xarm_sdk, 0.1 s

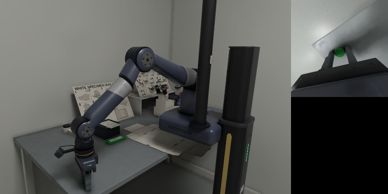R 166 585 776, 1 0 -100, 96 -27 1, 40. Base. Camera -438 935 1265, 65 -73 -22, -74 -67 2
arm.set_servo_cartesian([166.3, 585.2, 775.9, 179.6, 0.2, 74.2])
arm.set_gripper_position(309)
base.move(0.0, 0.0, 0.0)

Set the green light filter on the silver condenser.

arm.set_servo_cartesian([166.3, 584.4, 775.1, 179.7, 0.0, 74.2])
arm.set_gripper_position(292)
